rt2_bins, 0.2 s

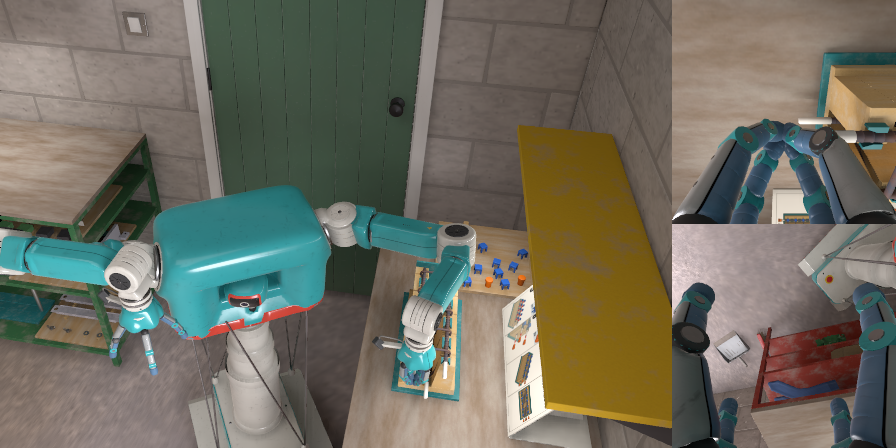R 323 -268 289, 0 0 -100, 0 100 0, 126, tips 0 -73 123, 72 0 123, 0 72 123, -72 0 123. L 497 280 133, 0 0 -100, -97 -23 0, 0, tips 0 5 124, 6 0 124, 0 -5 123, -6 0 124. Base. Camera 1246 -217 1287, -73 29 -62, 36 93 1

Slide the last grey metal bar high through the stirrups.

0 128 128 128 128 128 128 0 128 128 128 128 128 128 128 128 128 128 128 128 121 132 127 128 128 128 255 128 128 128 128 128 128 128 128 128 128 128 128 128 128 128
